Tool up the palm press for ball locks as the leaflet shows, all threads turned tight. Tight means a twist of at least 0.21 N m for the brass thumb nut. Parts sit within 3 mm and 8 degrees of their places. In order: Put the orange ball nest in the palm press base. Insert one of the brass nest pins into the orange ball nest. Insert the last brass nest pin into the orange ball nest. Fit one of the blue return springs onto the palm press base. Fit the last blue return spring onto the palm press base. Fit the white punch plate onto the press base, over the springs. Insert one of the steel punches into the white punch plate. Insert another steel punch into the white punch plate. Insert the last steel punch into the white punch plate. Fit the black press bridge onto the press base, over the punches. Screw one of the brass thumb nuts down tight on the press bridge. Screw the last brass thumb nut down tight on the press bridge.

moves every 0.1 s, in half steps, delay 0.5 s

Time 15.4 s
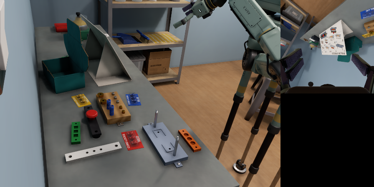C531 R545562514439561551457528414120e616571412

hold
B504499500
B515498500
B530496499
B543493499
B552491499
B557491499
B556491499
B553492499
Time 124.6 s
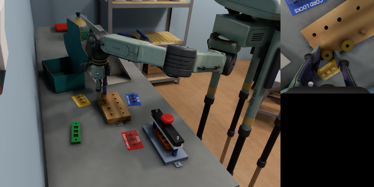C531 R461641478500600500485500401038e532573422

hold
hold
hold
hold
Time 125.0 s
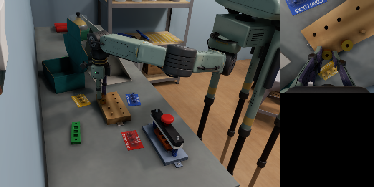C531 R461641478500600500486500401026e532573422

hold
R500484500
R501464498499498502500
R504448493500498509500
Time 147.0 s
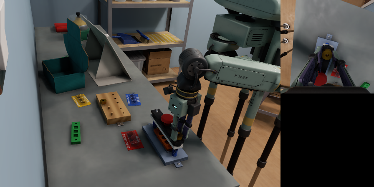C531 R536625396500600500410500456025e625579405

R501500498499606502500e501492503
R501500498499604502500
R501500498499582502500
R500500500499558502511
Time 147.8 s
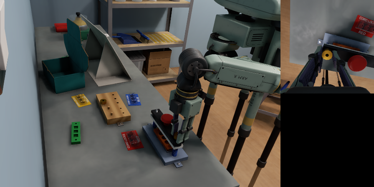C531 R536625396500600500453500588025e624581405

hold
R500500500500470500500
R500500500500436500500
R500500500500414500500
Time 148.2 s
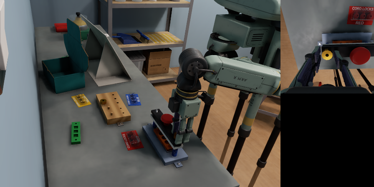C531 R536625396500600500465500594036e624582404

R498500499500402500500e506466510
R498500499500396500500
R500500500500394500500
R500498500500396500500
R501498498500392500500
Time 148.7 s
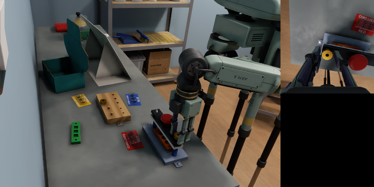C531 R536625396500600500431500572036e625579405

R501500498500394500500
R500500500500394500500e503484506
R500500500500396500500e502498501
R500500500500394500500
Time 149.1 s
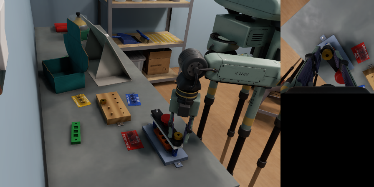C531 R536625395500600500400500502036e625571408

R500500500500396500500e502498501
R500500500500396500500e502500501
R500500500500394500500e503504499
R503498499500396500500e502502501
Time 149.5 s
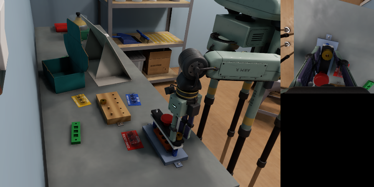C531 R536625395500600500430500429036e625567409

R500500500500396500500e501496503
R500500500500396500500e498502499
R500500500500394500500e499494502
R502500501500396500500e499506497
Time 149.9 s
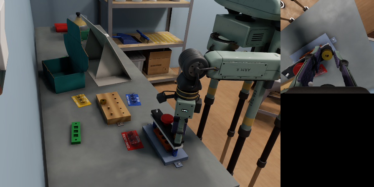C531 R536625395500600500502500400036e625567409

R500500500501396498500
R499502502500394500500e498502499
R500500500500394500500e501506498
R500500500500394500500e502500501
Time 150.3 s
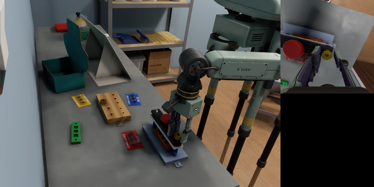C531 R536625395500600500573500432036e626566410

R500500500500394500500e498502499
R501500503500394500500
R499500502500394500500e499504497
R500500500500398500500e499506497
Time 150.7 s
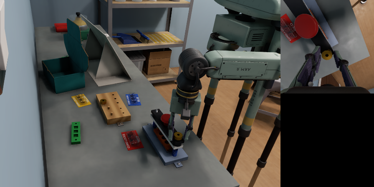C531 R536625395500600500600500504036e626567409

R500502500502418501500
R500498500500442500500
R500498500500468500500
hold
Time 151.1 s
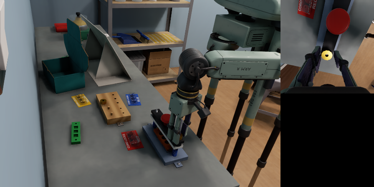C531 R536625396500600499566500575036e626566410

hold
R500500500500502500464
hold
hold
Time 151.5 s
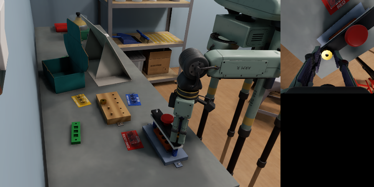C531 R536625396500600500526500597036e626564411

hold
hold
hold
hold
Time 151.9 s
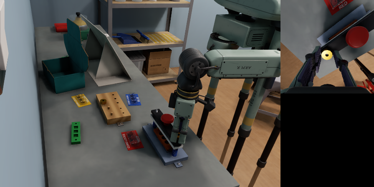C531 R536625396500600500526500597029e626564411

hold
hold
hold
R500500500500530500500
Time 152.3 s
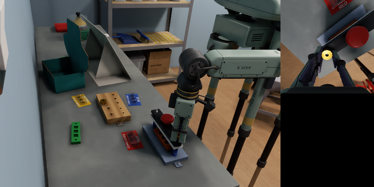C531 R536625396500600500526500597025e626564411

R500500500500564500500
R500500500500586500500
R500500500500598500500e499542484
R500500500500604500500
R500500500500606500500
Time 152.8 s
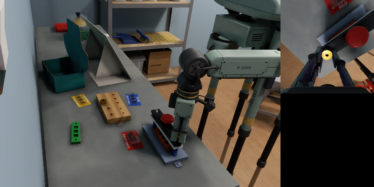C531 R536625396500600500529500596025e626565410

R500500500500608500500
R500500500500606500500
R502500501500606500500
R502500501500606500500e500502500
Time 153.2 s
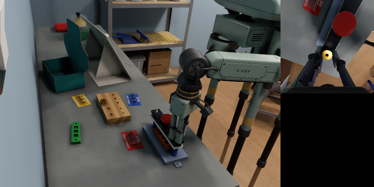C531 R536625395500600500582500558025e626572407

R502500501500604500500
R502500501500606500500
R502500501500606500500e501492503
R502500501500606500500
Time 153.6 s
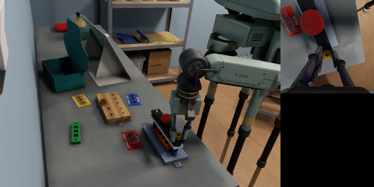C531 R536625395500600500598500480025e625579405

R502500501500604500500e499510497
R502500501501606498500e499490502
R503500499500606500500
R503500499500606500500e501510498
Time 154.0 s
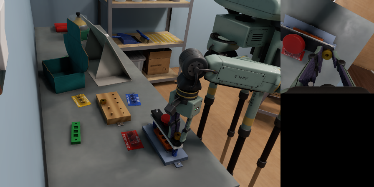C531 R536625395500600500554500416025e625579405

R503500499500604500500e501490503
R503500499498606499500
R503500499498604499500e499510497
R503500499500606500500e501490503
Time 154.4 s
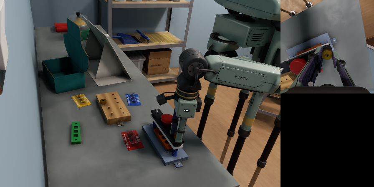C531 R536625395500600500477500403025e625579405

R503500499500606500500
R503500499498606499500e501508498
R501500498499606502500e503490504
R501500498499606502500
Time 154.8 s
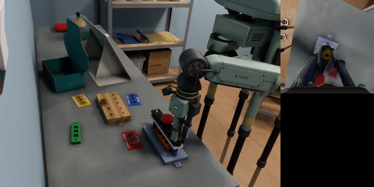C531 R536625396500600500414500448025e625580405

R501500498499604502500e499512497
R501500498500602500500
R501500498500584500500
R501500498499562502511
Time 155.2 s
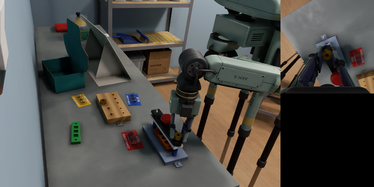C531 R536625396500600500403500525025e625579405

R501500498499532502500
R500500500500510500500
hold
hold
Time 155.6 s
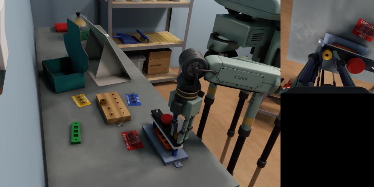C531 R536625396500600500448500585025e624582404

hold
R500500500500468500500
R500500500500436500500
R500500500500412500500
